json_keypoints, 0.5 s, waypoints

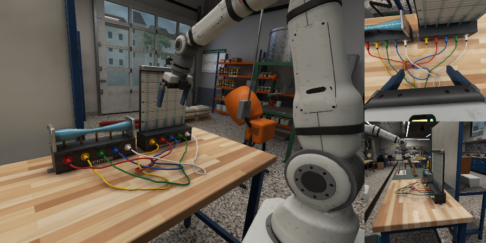R 576 -129 1121, 31 -6 -95, -20 -98 0, 110. Camera 93 450 1237, 57 -78 -25, -80 -60 6
{"arm": {"points": [539.3, -121.3, 1234.5, 589.2, -65.4, 1120.4, 563.7, -192.8, 1120.9]}}

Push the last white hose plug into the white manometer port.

{"done": true}
